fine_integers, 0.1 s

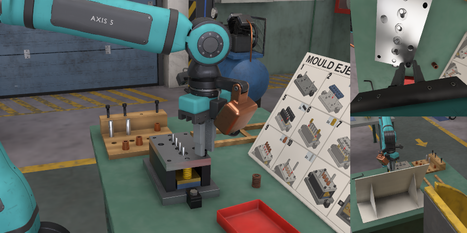R 426 -66 104, 1 0 -100, 88 48 1, 21. Camera 171 -744 431, 26 91 -34, 96 -27 -1
42638,-6584,10352,16037,26955,102,2054

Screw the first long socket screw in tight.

42643,-6635,10353,7445,30426,49,2054
